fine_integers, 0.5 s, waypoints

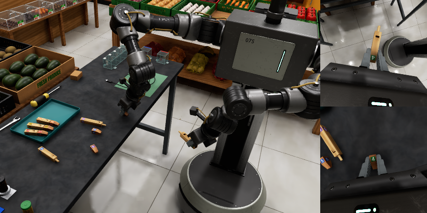R 376 -516 31, -7 -40 -91, -99 17 0, 18. L 511 -147 116, -26 -44 -86, -87 50 0, 17. Camera 1297 1 843, -76 -28 -59, -39 92 7
37642,-51551,3124,18014,-21398,3836,1766,51095,-14723,11553,13277,-22952,3597,1692

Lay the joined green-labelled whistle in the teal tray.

39750,-45395,8307,24966,-14485,5341,0,51030,-14682,11608,13276,-22957,3609,0
